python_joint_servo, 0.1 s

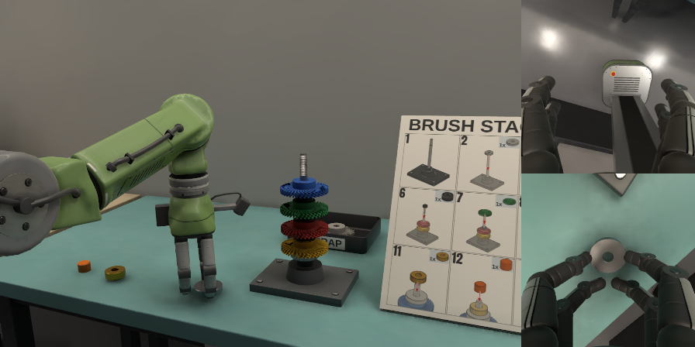R joints 23 -9 51 60 134 128 -87, 468 -362 17, 0 0 -100, -95 -31 0, 38, tips 18 -27 146, 18 27 146, -18 11 142, -18 -11 142. L joints -4 -61 95 84 105 164 -160, 345 177 166, 0 0 -100, 0 -100 0, 126, tips 18 74 147, 18 -74 147, -18 -74 147, -18 74 147. Torso joints 739. Base. Camera -233 -551 360, 97 11 -23, 11 -99 -4
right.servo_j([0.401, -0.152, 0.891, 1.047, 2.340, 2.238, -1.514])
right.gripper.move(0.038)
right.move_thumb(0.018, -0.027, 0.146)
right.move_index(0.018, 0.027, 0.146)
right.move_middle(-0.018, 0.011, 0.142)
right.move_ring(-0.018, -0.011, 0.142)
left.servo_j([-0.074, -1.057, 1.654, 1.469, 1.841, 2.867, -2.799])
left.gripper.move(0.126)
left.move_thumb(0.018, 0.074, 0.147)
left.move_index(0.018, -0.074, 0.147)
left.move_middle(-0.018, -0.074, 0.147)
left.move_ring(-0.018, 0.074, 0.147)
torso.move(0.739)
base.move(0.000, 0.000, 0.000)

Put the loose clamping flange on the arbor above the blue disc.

right.servo_j([0.408, -0.168, 0.973, 1.037, 2.279, 2.330, -1.587])
right.gripper.move(0.023)
right.move_thumb(0.018, -0.014, 0.143)
right.move_index(0.018, 0.009, 0.141)
right.move_middle(-0.018, 0.010, 0.142)
right.move_ring(-0.018, -0.010, 0.142)
left.servo_j([-0.073, -1.058, 1.653, 1.472, 1.841, 2.867, -2.799])
